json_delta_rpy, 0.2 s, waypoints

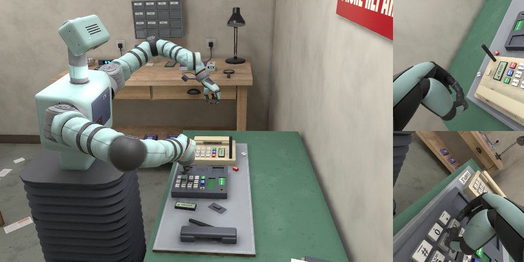R 408 -64 48, 0 0 -100, 0 100 0, 8, tips 15 24 91, 15 52 92, 5 38 52. L 496 252 214, 0 0 -100, -91 42 0, 0, tips 14 -34 90, 16 -43 91, 6 -37 57. Base. Camera 578 -1141 756, -10 90 -43, 99 10 -3

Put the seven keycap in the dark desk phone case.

{"right": {"position": {"x": -0.2, "y": 0.0, "z": -1.5}, "grip": 0.00, "thumb": {"thumb_x": -0.6, "thumb_y": 6.2, "thumb_z": -2.4}, "index": {"index_x": 1.1, "index_y": -7.0, "index_z": -3.3}, "middle": {"middle_x": 0.0, "middle_y": -0.5, "middle_z": 0.7}}, "left": {"position": {"x": -0.3, "y": -0.1, "z": 0.2}, "thumb": {"thumb_x": 0.2, "thumb_y": -1.6, "thumb_z": -0.6}, "index": {"index_x": 0.4, "index_y": 1.1, "index_z": -0.7}, "middle": {"middle_x": 0.0, "middle_y": 0.0, "middle_z": 0.2}}, "base": {"forward": 0.2, "left": 0.1, "turn_left": 0.0}}
